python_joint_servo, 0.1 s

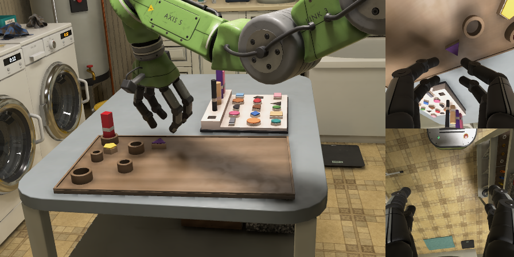R joints -29 -39 91 58 124 143 63, 387 -28 127, 0 0 -100, 0 100 0, 126, tips 18 -74 147, 18 74 147, -18 74 147, -18 -74 147. L joints 68 3 46 57 62 -131 -122, 312 609 63, 23 -7 -97, 27 96 -1, 35, tips 19 25 147, 18 -26 147, -18 -25 146, -18 26 146. Torso joints 786. Base. Camera -523 235 401, 87 33 -37, 34 -94 -5
right.servo_j([-0.500, -0.673, 1.593, 1.004, 2.166, 2.491, 1.095])
right.gripper.move(0.126)
right.move_thumb(0.018, -0.074, 0.147)
right.move_index(0.018, 0.074, 0.147)
right.move_middle(-0.018, 0.074, 0.147)
right.move_ring(-0.018, -0.074, 0.147)
left.servo_j([1.183, 0.044, 0.811, 0.992, 1.079, -2.288, -2.126])
left.gripper.move(0.035)
left.move_thumb(0.019, 0.025, 0.147)
left.move_index(0.018, -0.026, 0.147)
left.move_middle(-0.018, -0.025, 0.146)
left.move_ring(-0.018, 0.026, 0.146)
torso.move(0.786)
base.move(0.000, 0.000, 0.000)

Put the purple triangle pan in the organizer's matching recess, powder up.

left.servo_j([1.194, 0.054, 0.782, 0.995, 1.047, -2.260, -2.160])
left.move_thumb(0.019, 0.026, 0.147)
left.move_ring(-0.018, 0.025, 0.146)
